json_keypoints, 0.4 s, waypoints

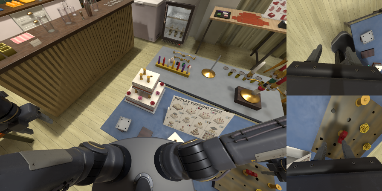R 20 -659 126, 0 1 -100, -100 -1 0, 41. L 196 440 379, 0 0 -100, 57 -82 0, 66. Base. Head -1 56. Camera 41 -3 827, 56 -1 -83, -3 -100 0
{"right": {"points": [19.6, -660.2, 245.5, 50.2, -658.4, 125.5, -11.2, -659.3, 125.6]}, "left": {"points": [195.4, 440.1, 499.2, 220.4, 405.2, 379.2, 171.1, 475.7, 379.3]}, "base": [0.0, 0.0, 0.000], "head": [-0.026, 0.977]}

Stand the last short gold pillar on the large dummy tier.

{"right": {"points": [-80.0, -764.4, 204.2, -49.9, -771.3, 84.3, -109.7, -757.1, 84.2]}, "left": {"points": [195.0, 439.4, 499.5, 220.1, 404.6, 379.4, 170.7, 475.1, 379.6]}, "base": [-0.1, 0.0, 0.000]}
